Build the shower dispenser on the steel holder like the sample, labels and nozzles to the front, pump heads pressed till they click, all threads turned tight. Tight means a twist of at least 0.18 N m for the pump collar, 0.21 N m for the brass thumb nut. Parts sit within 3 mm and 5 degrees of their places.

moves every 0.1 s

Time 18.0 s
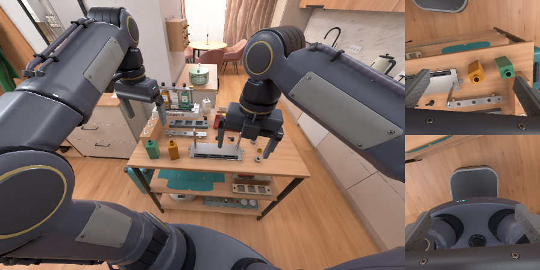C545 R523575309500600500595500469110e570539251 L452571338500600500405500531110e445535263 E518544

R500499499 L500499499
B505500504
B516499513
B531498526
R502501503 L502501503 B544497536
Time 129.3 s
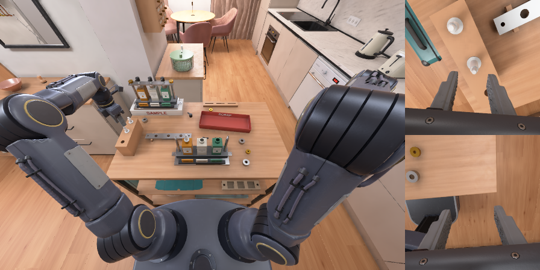C553 R601611325500600500600500500056e542535277 L391633368500600500586500449038e410552294 E500553

L501499499500500500500
hold
L501501499
L501509498
L502518498
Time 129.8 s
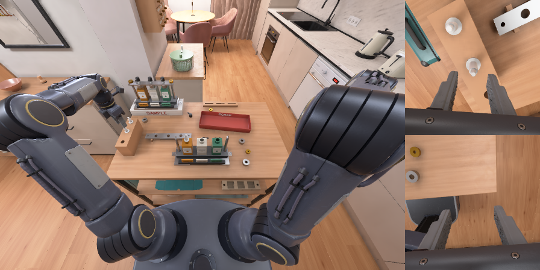C553 R601611325500600500600500500056e542535277 L392636368500600500586500449038e409552295 E500553

L502523499
L501524499
L500521499
L500515499
hold
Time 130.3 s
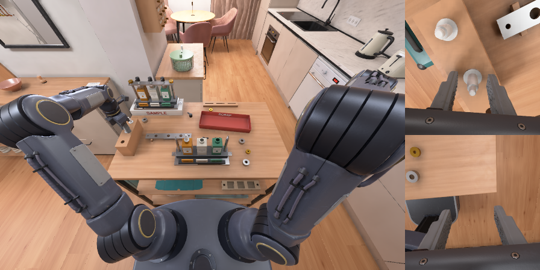C553 R601611325500600500600500500056e542535277 L392647368500600500586500449038e408555298 E500553

L500501499
hold
L500499499500500500471
hold
hold
hold
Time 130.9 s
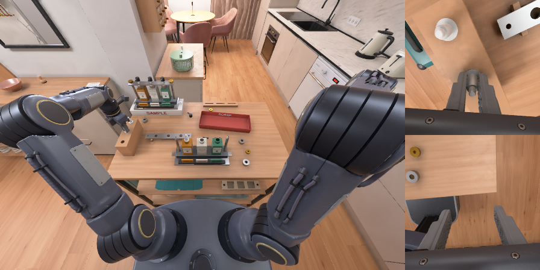C553 R601611325500600500600500500056e542535277 L392647368500600500586500449013e408555298 E500553

hold
hold
L501499499500500500495
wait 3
L500488499
L500476499500499500500
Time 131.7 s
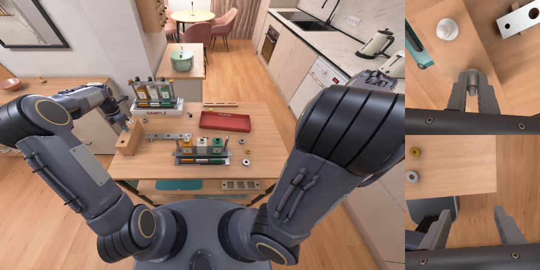C553 R601611325500600500600500500056e542535277 L392644368500600500586500449013e409555298 E500553

L500464498
L500457498
L501455499
L502458499
L508468498499502500500
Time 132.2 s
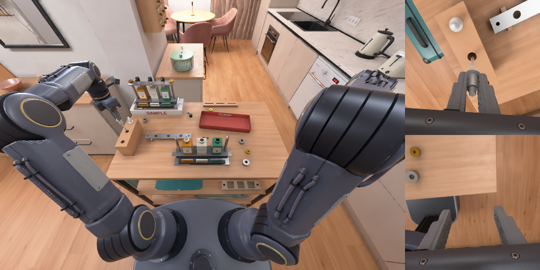C553 R601611325500600500600500500056e542535277 L393622367500600500586500449013e411550293 E500553

L517478495500505500500e503495493
L532484493500508500500e505492488
L545486490500510500500
L554486488500512500500
L557485487500514500500
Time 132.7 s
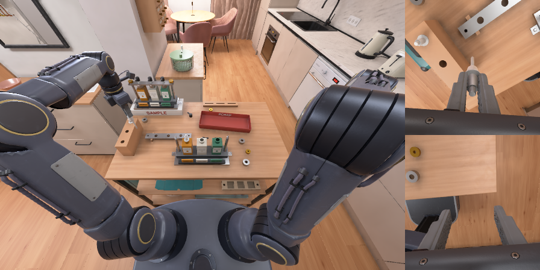C553 R601611325500600500600500500056e542535277 L414613363500600500576500434013e415544286 E500553

L558485487500514500500
L559484487500514500500
L559484487499514499500
L558485487499514499500
L558486487500514500500
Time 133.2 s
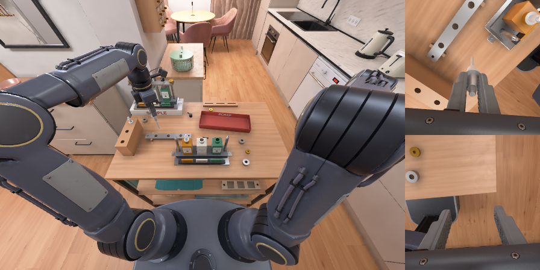C553 R601611325500600500600500500056e542535277 L447605356500600500555500416013e422541282 E500553

L559485487500514500500
L558487487500514499500
L560490487500514499500e514501513
L558498487500514500500
L558507487500514500500
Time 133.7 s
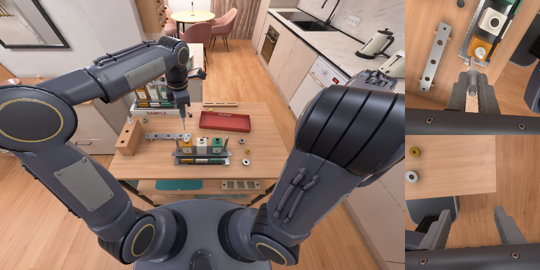C553 R601611325500600500600500500056e542535277 L479601350499600500530500405013e430540287 E500553

L550516489500512499500
L540523491500509499500
L526526493500506499500
L514525496500504499500
L505530498
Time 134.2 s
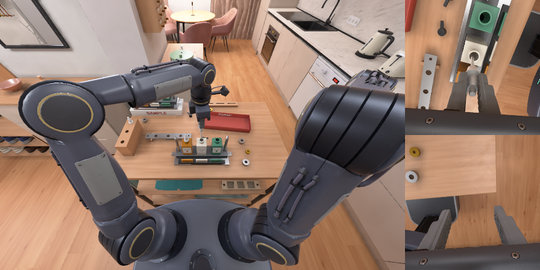C553 R601611325500600500600500500056e542535277 L495614346500600499517499402013e438542294 E500553

L501537498
L499533499
L499524499
L499513499
hold
